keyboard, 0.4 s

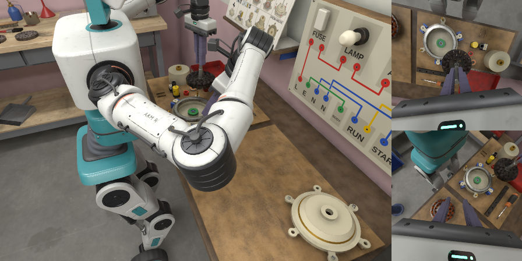R 36 451 598, -35 89 30, 59 -4 80, 40. L 9 448 910, 0 100 -1, -63 1 78, 13. Base. Camera 649, -2 67 74, 100 2 0

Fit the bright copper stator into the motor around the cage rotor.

R> r14 s38 k8 q10 l11 L> d23 f5 w76 k1 q16 x13
